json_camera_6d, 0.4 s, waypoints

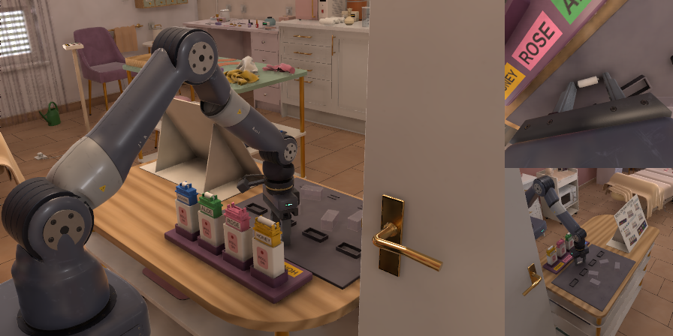R 69 162 1249, 5 93 38, -33 -34 88, 53. Base. Camera 647, -5 -92 -38
{"arm": {"position": [0.069, 0.162, 1.249], "rotation": [-0.943, 0.166, -0.287, -0.328, -0.341, 0.881], "gripper": 0.053}, "base": [0.000, 0.000, 0.000]}

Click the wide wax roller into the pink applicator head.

{"arm": {"position": [0.063, 0.160, 1.247], "rotation": [-0.998, 0.030, 0.058, 0.042, -0.383, 0.923], "gripper": 0.053}, "base": [0.000, 0.000, 0.000]}
